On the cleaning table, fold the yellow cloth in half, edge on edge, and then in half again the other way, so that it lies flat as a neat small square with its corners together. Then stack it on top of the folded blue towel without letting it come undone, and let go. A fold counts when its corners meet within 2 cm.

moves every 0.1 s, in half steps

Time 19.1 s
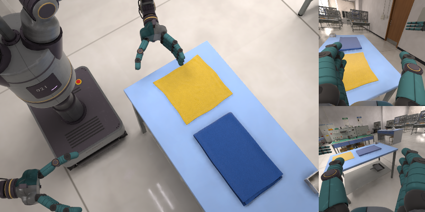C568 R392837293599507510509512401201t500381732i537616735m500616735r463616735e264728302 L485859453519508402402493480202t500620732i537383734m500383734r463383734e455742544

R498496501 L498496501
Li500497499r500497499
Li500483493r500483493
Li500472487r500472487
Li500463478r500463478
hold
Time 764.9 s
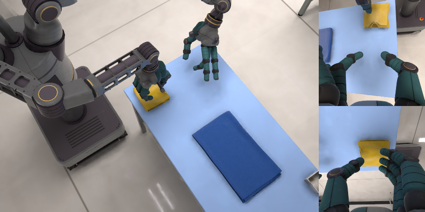C568 R474875423500600500413500451055t500457732i537540735m500540735r463540735e382766360 L527870460459581458446516583065t500548732i537336706m500455735r463335706e462764534

Rt500465507i500547505m500536506r500559503
Rt500444504i500593490m500560503r500586492
Rt500436497i500599472m500561497r500589477
R498496501t500455494i500572468m500542494r500566470
Rt500475494m500520495r500532481
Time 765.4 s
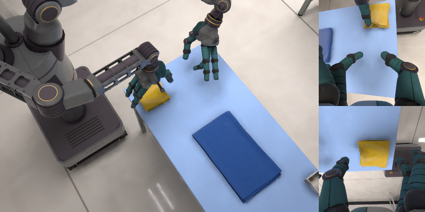C568 R474875423500600500413500451190t500391736i537651717m500610737r463647720e382766360 L527870460459581458446517583065t500548732i537336706m500455735r463335706e462764534

Rt500490497i500513489r500517487
Rt500494498i500505496r500508493
Rt500498499m500500499r500506495
R496496500501496497500t500510499m500494500
R495498499500492496500t500512500m500489500e498510497
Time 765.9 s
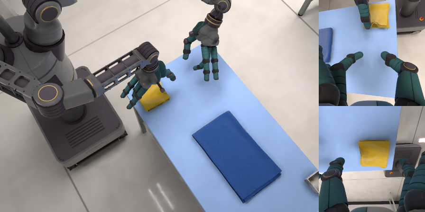C568 R474875423501600500414501450201t500384733i537665706m500615735r463664706e382766360 L528870460459581457446517583065t500548732i537336706m500455735r463335706e462764534

R494498497499488494500t500510499m500488500
R492500498498484492500t500507499m500489499
R492498498498484492500t500506500m500489500
R492498498498484492500t500506500m500488500
R493498495498484492500t500506500m500488500
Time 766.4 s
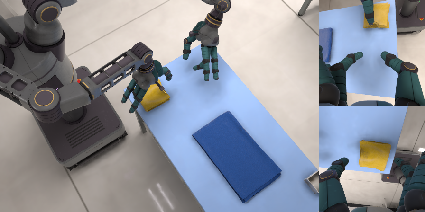C568 R473875422508600499422505438168t500398732i537664707m500595735r463664706e379766355 L527870460459581457446517583065t500548732i537336706m500455735r463335706e462764534

R492500498499484494500t500507500m500488500
R492500498499484494500t500508500m500488500
R492500498499484494500t500508499m500488500
R492500498498484492500t500508499m500488500
R491498496498484492500t500508499m500488500e489508485
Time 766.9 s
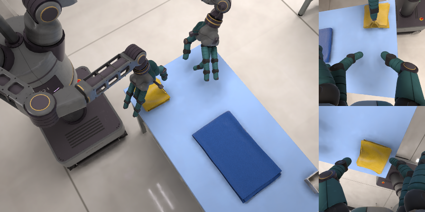C568 R473876421514599499432509427141t500408732i537664707m500578734r463664706e376765350 L527870460459581457446516583065t500548732i537336706m500455735r463335706e462764534

R493498495498484492500t500509500m500488500
R494500497499484494500t500510500m500488500
R492502498499484494500t500511500m500488500
R492500498498484492500t500511500m500488500
R492498498498484492500t500510500m500488500
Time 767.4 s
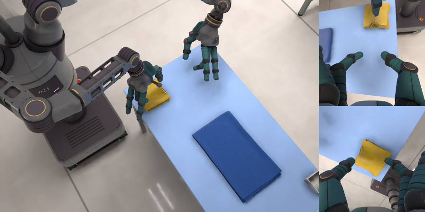C568 R471877420521598500445512417110t500421732i537664707m500560734r463664706e372765345 L528870460459581457446516583065t500548732i537336706m500455735r463335706e462764534

R492498498499484494500t500510500m500488500
R493500495499484494500t500511500m500488500
R493500495500484491500t500512500m500488500
R492500498500484491500t500512500m500488500e487512485
R492498498498484492500t500512500m500488500
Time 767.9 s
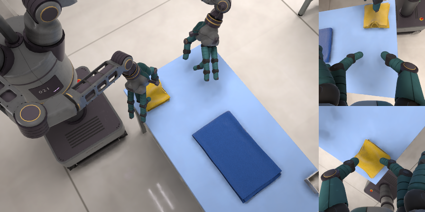C568 R470878419529596502462514409072t500439732i537664707m500540735r463664706e368766339 L527870460459581457446516583065t500548732i537336706m500455735r463335706e462764534

R492500498498484492500t500512500m500488500
R491500496499484494500t500512500m500489500
R493502495499484494500t500512500m500495500
R494500497498484492500t500512500m500496500
R492498498500484491500t500512500
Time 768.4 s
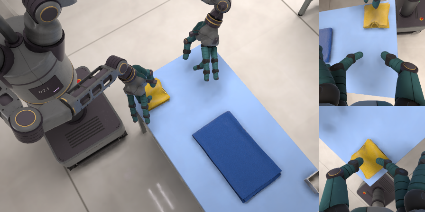C568 R469879419535594505476514404044t500454732i537664707m500527735r463664706e364766335 L527870460459581457446516583065t500548732i537336706m500455735r463335706e462764534

R491498496500484493500t500512500e485514486
R492500493499484494500t500512500
R494500497498484492500t500502499i500499500m500495498r500499501
R493500495498484492500t500509497i500495504m500483494r500492507
R492500498498484492500t500504500i500501499m500501500r500500501
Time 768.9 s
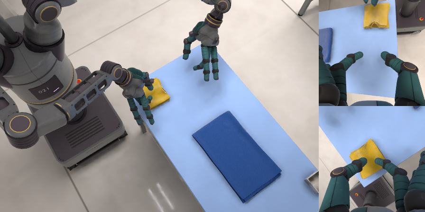C568 R468879417541591510494513401022t500468731i537662708m500519732r463663708e359767330 L527870460459581457446516583065t500548732i537336706m500455735r463335706e462764534

R493500495498484492500t500506499i500499501m500495499r500498502
R494500497500484493500t500512497i500491508m500489496r500493505
R493500495500484493500t500500501i500501499m500506502r500502498e482510485
R493500495498484492500e482510485
R493500495498484492500e487506489
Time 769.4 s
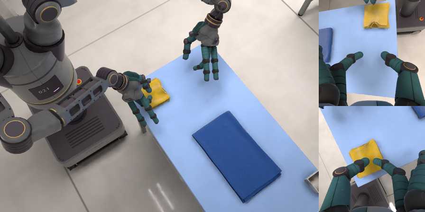C568 R467880416545588515509512401011t500477730i537659711m500516732r463660710e354767326 L527870460459581458446517583065t500548732i537336706m500455735r463335706e462764534

R492498498499484494500e488506491
R492500498499482494500
R493500495500482491500
R493502495500484491500
R494500497498484492500
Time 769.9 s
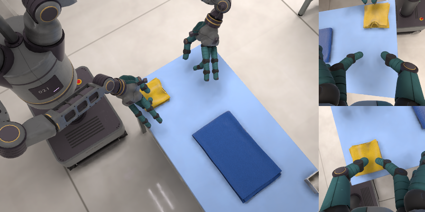C568 R466881416549584522528508404023t500473732i537664707m500525734r463664707e349768322 L527870460459581458446516583065t500548732i537336706m500455735r463335706e462764534

R494500497499484494500
R493500495499484494500
R493500495498484492500
R493498495498484492500
R494498497500488496500e493506495
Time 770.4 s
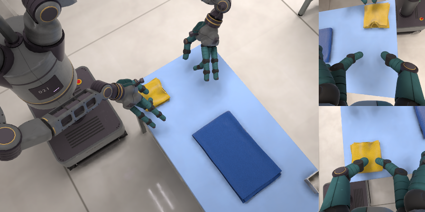C568 R465882414551581528543504410023t500473732i537664707m500525734r463664707e346766319 L527870460459581457446517583065t500548732i537336706m500455735r463335706e462764534

R496498498501496497500
R497498502
hold
hold
R497498499499496498500
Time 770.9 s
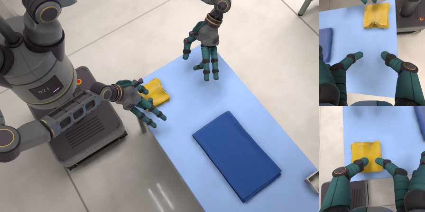C568 R465882414552581529545503411023t500473732i537664707m500525734r463664707e344768318 L527870460459581458446517583065t500548732i537336706m500455735r463335706e462764534

R494500497500488496500
R494510497499486494500
R495526496499488494500
R497542499498492497500
R500548500
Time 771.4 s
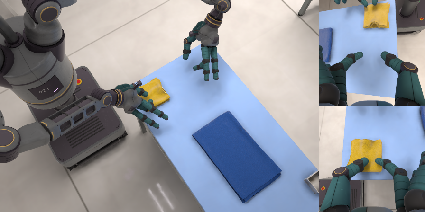C568 R465887414552579533553500415023t500473732i537664707m500525734r463664707e344769318 L527870460460581458446517583065t500548732i537336706m500455735r463335706e462764534

R499544503
R498536501e501542506
R496522500e500532504
hold
hold
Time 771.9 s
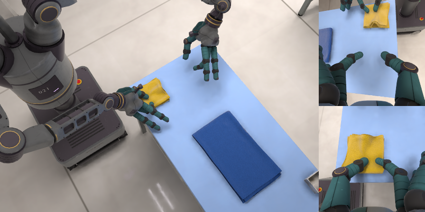C568 R465897414552579533554500416023t500473732i537664707m500525734r463664707e344776319 L527870460459581458446517583065t500548732i537336706m500455735r463335706e462764534

Rt500499500m500501500
R498498501500500500500
R494498506
R488498516t500498501
R483498526
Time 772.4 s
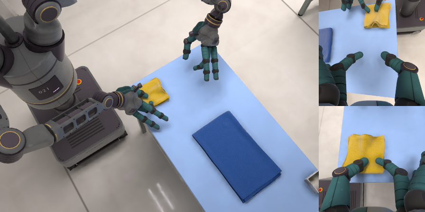C568 R464897415552579534554500416024t500473731i537664707m500525734r463664707e344777319 L527870460459581458446516583065t500548732i537336706m500455735r463335706e462764534

R480498530
R479498532
R479500532e501528506
R478498533
R478498533
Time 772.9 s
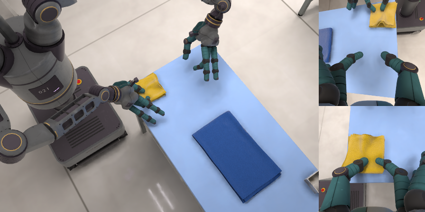C568 R459896423552579533554500416024t500472732i537664707m500525734r463664707e343782320 L527870460459581458446516583065t500548732i537336706m500455735r463335706e462764534

R479498535
R480500534m500501501
R481498532t500498501
R478498533e502524508
R478498531
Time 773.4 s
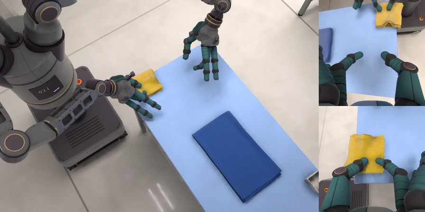C568 R455896432552579533554500416025t500472732i537664707m500525735r463664707e343787321 L527870460459581458446516583065t500548732i537336706m500455735r463335706e462764534

R481500527
R486500520
R491500512
R496498505
Rt500499500
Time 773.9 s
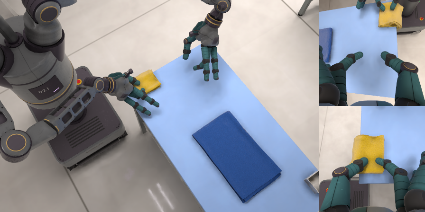C568 R452896436552579533554500416025t500472732i537664707m500525735r463664707e343790322 L527870460459581458446516583065t500548732i537336706m500455735r463335706e462764534

Rm500501500
hold
L498494501502502499500t500502500m500497500
L499492503503508494500t500508500m500492500
L500488504506514487500t500512500m500488500
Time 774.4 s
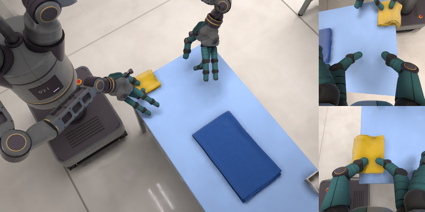C568 R452896436552579533554500416025t500472732i537664707m500525735r463664707e344790322 L528870460460582459449517584070t500550732i537336706m500452735r463335706e462763533

L500484507511524480500
L501478511515534473500
L501474511519544469500e499440494
L503474514520550463500e497432495
L503474514522554462500e496432493
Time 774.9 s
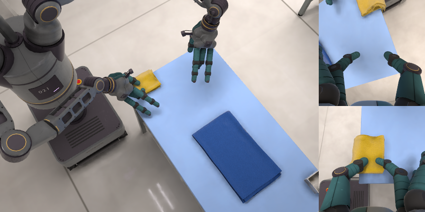C568 R452896436552579533554500416025t500472732i537664707m500525735r463664707e344790322 L529866464473595484484512598089t500560732i537336706m500443735r463335706e462748533

L500476516521556465500
L499478514522556469500
L497478515521558472500
L498480513519560473500e488448495
L497480515518560476500e487458501
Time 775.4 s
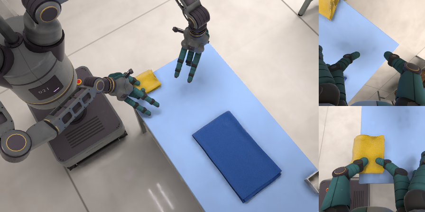C568 R452896436552579533554500416025t500472732i537664707m500525735r463664707e344790322 L531862469501599512539489591089t500560732i537336706m500443735r463335706e458729532

L494482517519560480500e487462501
Rm500500499 L494484517520560482500e485462502
L494486517520560482500e483464503
L494486517521560484500e481464504
Rm500500501 L492486518521560488500e482470505
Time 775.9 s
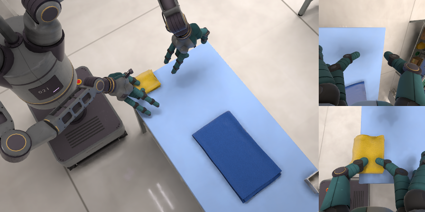C568 R452897436552579533554500416025t500472732i537664707m500525734r463664707e344790322 L532858474532592523580461545089t500560732i537336706m500443735r463335706e453717532

L490486519522560490500e482472508
Rt500502500i500499501m500499500r500499501 L490490519523562492500e480474509
Rt500505499i500493506m500494498r500493506 L490492519523562492500e480476509
Rt500506499i500490508r500490508 L489492520524560493500e480476509
Rt500504499i500490508m500497499r500490508 L486492520527560494500e480476509
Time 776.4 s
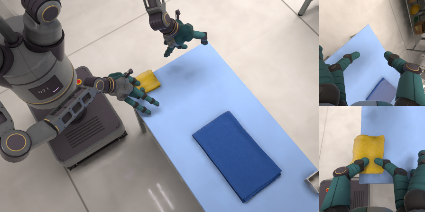C568 R452896436552579533554500416018t500475731i537658712m500521733r463658712e344790322 L531856478550585520587452489089t500560732i537336706m500443735r463335706e447708535

Ri500490508r500490508 L486494520528560496500e481478506
Rt500501500i500491507m500501501r500490507 L485496518528558496500e481480506
Ri500495503r500495503 L483496519529558498500e482480505
Rt500499500i500501499m500501501r500501499 L480498518529558498500e482482505
Ri500505496r500506496 L482498517530558497500e485484506
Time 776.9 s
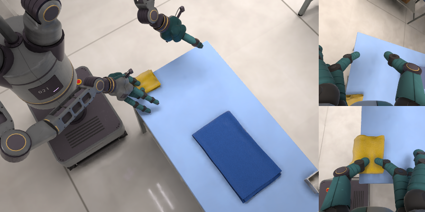C568 R452896436552579533554500416017t500476731i537649719m500522734r463649719e344789322 L527856483563577510557463427089t500560732i537336706m500443735r463335706e441701536

Ri500507495r500507495 L478504517531556498500e487490505
Ri500506495m500501500r500506495 L477504516533556497500e488494507
Ri500505496r500505496 L474506515534556495500
Ri500504497r500504497 L473508513534556495500
Ri500504498r500504497 L471510514533554493500
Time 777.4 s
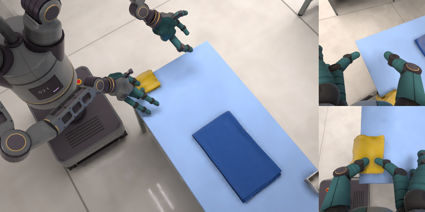C568 R452896436552579533554500416018t500476731i537656713m500522734r463657713e344790322 L522858486568573500512489401089t500560732i537336706m500443735r463335706e438699538

Ri500503498 L468512513533554493500
Rm500501501 L466516513532554491500
Rr500502499 L463518512531554489500
Rt500500501i500501499 L460520511530554488500e485532538
L458524510530554483500
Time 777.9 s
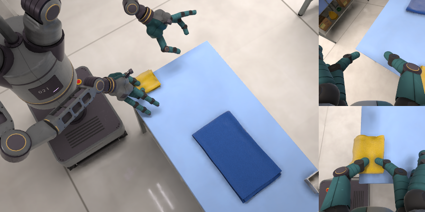C568 R452897436552579533554500416018t500476731i537659711m500523734r463661710e344790322 L513864489572568483456526414089t500560732i537336706m500443735r463335706e434702545

Rr500501499 L455528510528556480500
L454530508524556477500
L450534510522554474500e486560552
L449536508518554471500e507560528
L449538504515552470500e519562517
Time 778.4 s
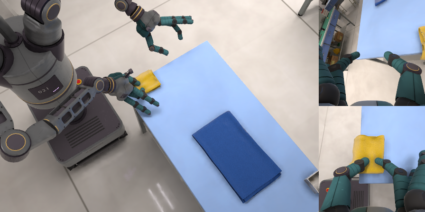C568 R452896436552579533554500416018t500476732i537660710m500523734r463659711e344790322 L500873490572556459431557457089t500560732i537336706m500443735r463335706e431716556

L448542502513552470500e528570509
L448542502512554468500e522578515
L451542503509556467500
L453542502506556467500
L454542501504556468500
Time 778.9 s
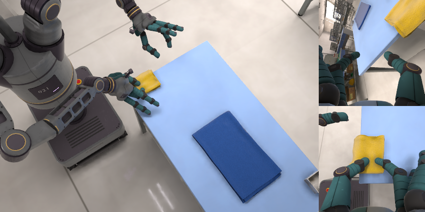C568 R452896436552579533554500416018t500476732i537660710m500523734r463659711e344789322 L486884489558540429443582500089t500560732i537336706m500443735r463335706e434736562

L458540499502556467500
L461538499500556468500
L462538498498558469500
Rt500501500 L466538497498558471500
L468536493496558472500e535588469
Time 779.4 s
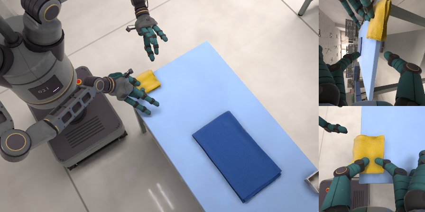C568 R452896436552579533554500416018t500476732i537660710m500523734r463659711e344789322 L473895488522526406478595522089t500560732i537336706m500443735r463335706e440760560

L473530493495554475500e533578465
L477526492495546480500e530570464
Rm500499500 L484518493497534486500e523554471
L489512493499524489500e518536476
L495502496499512494500
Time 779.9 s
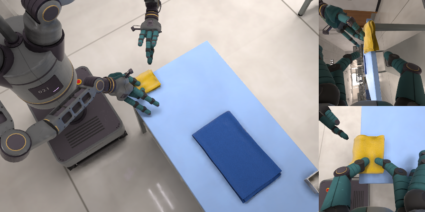C568 R452896436552579533554500416017t500476732i537660710m500522734r463659711e344789322 L467901487493521403501598521089t500560732i537336706m500443735r463335706e446775553

hold
L502496499
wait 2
L500496500
L500496500
L502496499
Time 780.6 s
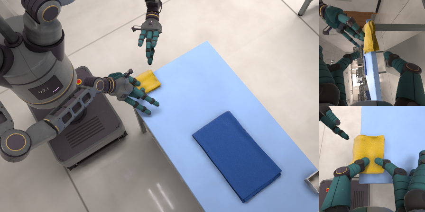C568 R452896436552579533554500416017t500476732i537660710m500522734r463659711e344789322 L467901487492521403502598521089t500560732i537336706m500443735r463335706e447776552

hold
hold
hold
L499500487t500505500m500495500
L504504470
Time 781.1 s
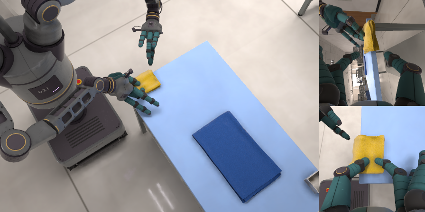C568 R452896436552579533554500416017t500476732i537660710m500522734r463659711e344789322 L468901484492521403502598521093t500562732i537336706m500441735r463335706e448776552

L505506453t500505500m500495500
L504506447
L502504448
L502502455502500499500e511502487
L502500462e508502491
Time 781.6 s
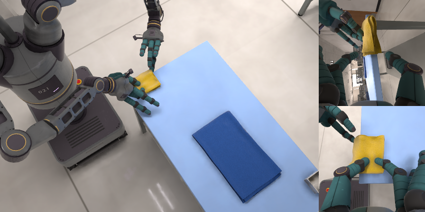C568 R452896436552579533554500416017t500476732i537660710m500522734r463659711e344789322 L470904471492521403502598521099t500565732i537336706m500437734r463335706e451777547

L500498463e511502487
L500498463e509498488
L499496462e509500488
L500496463e509502488
L497496463e509502488
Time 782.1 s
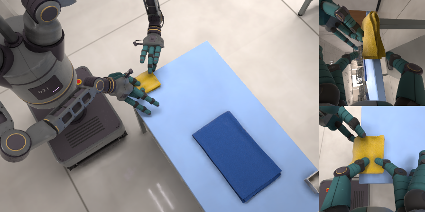C568 R452896436552579533554500416017t500476732i537660710m500522734r463659711e344789322 L470904461492521403502598521099t500565732i537336706m500437734r463335706e454776544

L497496467e509502488
L499496473t500497500m500503500e509504488
L498494485t500498500i500501501r500501501e505500493
L498492497t500495499i500505505m500507499r500505504e500500500
L500490504500500500500t500496500i500499500m500504500r500501500
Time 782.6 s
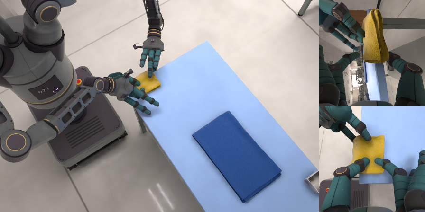C568 R452896436552579533554500416017t500476732i537660710m500522734r463659711e344789322 L470903456492522403502598522092t500562732i537338708m500442734r463339709e455775543

L500492504t500495500m500505500r500499498
L499494503t500495500i500498498m500504500
L499496505t500493500m500505500
L497498506t500495500m500505500r500499500
L497500506t500493500m500507500
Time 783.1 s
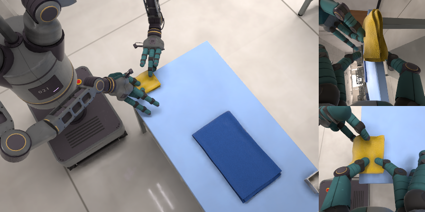C568 R452896436552579533554500416017t500477732i537660710m500522734r463659711e344789322 L470903457491522403502598522078t500555732i537340711m500448734r463335706e455775543

L499502505m500505500
L499502505t500493500m500505500
L499502505m500504500
L498502504t500495500m500504500
L497502502t500495500m500504500
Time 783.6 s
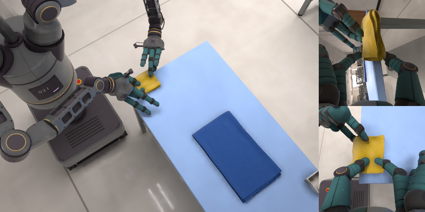C568 R452896436552579533554500416017t500477732i537660710m500522734r463659711e344789322 L471905459491522403502598522063t500547732i537340711m500455734r463336707e455777543

L497502502t500495500m500504500
Lt500495500m500504500
Lt500499500m500501500
Lt500496499i500497497m500505499r500503502
Lt500494498i500502502m500509498r500508507
Lt500493498i500508506m500511498r500510508
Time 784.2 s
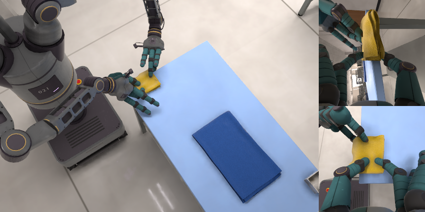C568 R452896436552579533554500416017t500477732i537660710m500522734r463659711e344789322 L470905459492522403502598522050t500541731i537342712m500462733r463339709e454777543

Lt500494499i500510508r500510508
Li500510507r500510508
Li500504503m500502500r500510507
Lt500498500i500501500m500500501r500511507
L497494502i500499499r500505503
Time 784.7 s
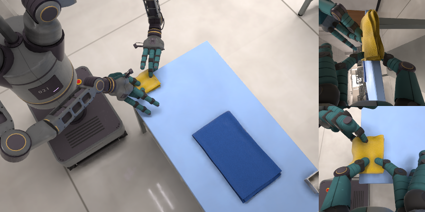C568 R452896436552579533554500416017t500477732i537660710m500522734r463659711e344790322 L470905459492522403502598522044t500538731i537354721m500466733r463356722e454777543

Lt500499500i500495496m500499500r500502501
Li500488491r500496498
Lt500498500i500486489r500493495
Li500488490r500491494
L496498498t500499500i500488490m500499500r500493495
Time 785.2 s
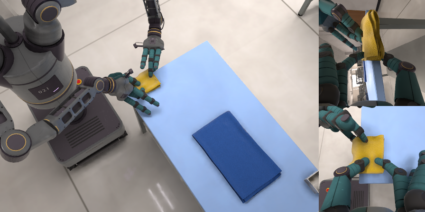C568 R452896436552579533554500416017t500477732i537660710m500522734r463659711e344789322 L470905459492522403502598522046t500539732i537352720m500464734r463353720e454777543

L497500495t500503500i500489492m500496500r500491493
L495500491t500505500i500492494m500494501r500489491
L490500487500498500500t500511500i500494495m500489501r500489491
L485498486500494500500i500492493m500489500
L482494489500492500500m500493500
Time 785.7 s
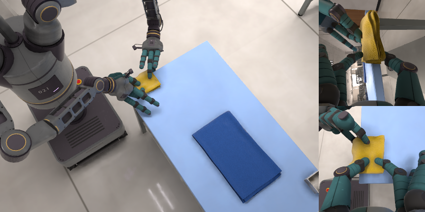C568 R452897436552579533554500416017t500477732i537660710m500522734r463659711e344789322 L469906457492521403501598521062t500546732i537342713m500456735r463337708e454778543

L484488496502494499500t500501500m500501500
L488484502502494499500m500503500
L491484508502494499500t500500501m500501500
L487488514503494501500t500494499i500501501m500507498r500502502
L486490515503496501500t500498500i500500499m500502500r500501500e488486516
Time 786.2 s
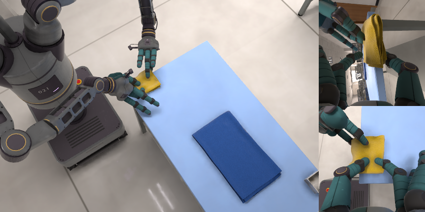C568 R452896436552579533554500416017t500477732i537660710m500522734r463659711e344789322 L466904457500523403500597523065t500548732i537336707m500455734r463336707e452773547

L487490517506496499500t500496499m500505499
L487484517509496500500t500490498i500503503m500514497r500503503
L487480517510496501500t500480495i500504503m500528492r500510508
L489478513510496501500t500480495i500508506m500525493r500510508
L491478508512498500500t500484496i500509507m500516496r500512509
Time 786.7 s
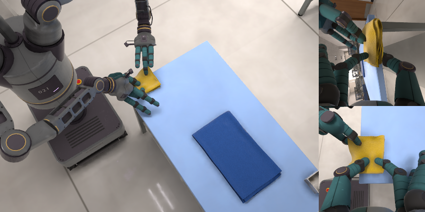C568 R452896436552579533554500416017t500477732i537660710m500522734r463659711e344789322 L463901461504530405499595530031t500535729i537344714m500476729r463345714e449763551

R494490497 L493476504512498500500t500486497i500510507m500510498
R489476493 L495476503516496500500t500488498i500509506m500509499r500498498
R477460483502500496500e471488477 L496480500516498500500t500489499i500507505m500510498r500496497
R464450472504502491500e442498464 L496484500513500502500t500494500i500510506m500505500r500497498
R453450458508502486500t500497500i500504496m500502500r500506494e413496448 L496488498510502501500t500496500i500505503m500503500r500496497
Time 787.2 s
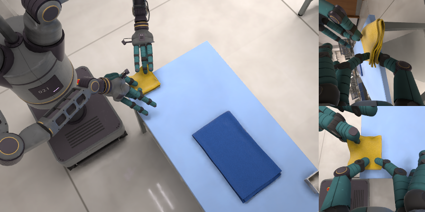C568 R449891433553577534553500415017t500477732i537660710m500522734r463659711e337788317 L462897461507543410497590543008t500523728i537357723m500487728r463359725e450748550

R443456449513502479500t500495500m500503500e395488445 L499490498510500501500t500502501i500492494m500496502r500493495
R435462443516502475500i500504497r500506494e375488442 L499492498514498501500t500507503i500481487m500488505r500484488
R430466441517502474500r500506494e362502452 L496490498517498502500t500508503i500480485m500486505r500474479
R432472445518502476500t500499500e353522464 L498488497519498501500i500484487m500489505
R436480452517504477500e348548481 L501488495522498501500t500502501m500496502
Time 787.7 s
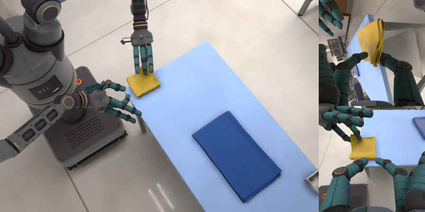C568 R433879417570558541551499414024t500472732i537665706m500525734r463660711e302788303 L462896461508556417494583555029t500530732i537341711m500473734r463344714e450737546

R440488456515506478500e347568498 L501488495526498501500m500501500r500492493
R448492461515506478500e345582515 L501486495527498503500t500495499i500502502m500508497r500497497
R455494466511504480500e360582529 L500486496527498503500t500497500i500499499m500504500r500496496
R467496475509504483500e392568532 L500488496525498504500t500495498i500502502m500508497r500498498
R478496485507504489500e430546526 L500490496525498504500t500500501i500498498m500498501r500494495
